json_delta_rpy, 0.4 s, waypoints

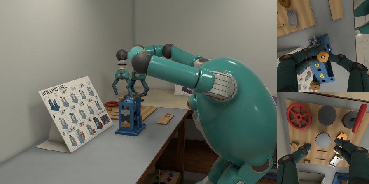R 554 -412 918, 0 0 -100, -100 8 0, 62, tips 0 -40 145, 12 39 146, -12 39 146. L 435 -88 973, 0 0 -100, -83 56 0, 20, tips 0 21 130, 12 -17 131, -12 -16 130. Base. Camera 313 1592 1369, 7 -97 -22, -100 -7 -1

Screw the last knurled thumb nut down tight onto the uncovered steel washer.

{"right": {"position": {"x": 0.0, "y": -0.1, "z": -1.1}, "rotation": {"roll": 0.1, "pitch": 0.0, "yaw": 0.1}, "thumb": {"thumb_x": 0.0, "thumb_y": 0.6, "thumb_z": -0.2}, "index": {"index_x": 0.0, "index_y": -0.2, "index_z": 0.0}, "middle": {"middle_x": 0.0, "middle_y": 0.3, "middle_z": -0.2}}, "left": {"position": {"x": 0.9, "y": -1.2, "z": 0.9}, "rotation": {"roll": 0.0, "pitch": -0.1, "yaw": -5.0}, "grip": 0.22, "thumb": {"thumb_x": 0.0, "thumb_y": 4.5, "thumb_z": -0.7}, "index": {"index_x": 0.0, "index_y": -3.8, "index_z": -0.3}, "middle": {"middle_x": 0.0, "middle_y": -3.7, "middle_z": -0.2}}, "base": {"forward": 0.1, "left": -0.1, "turn_left": 0.0}}
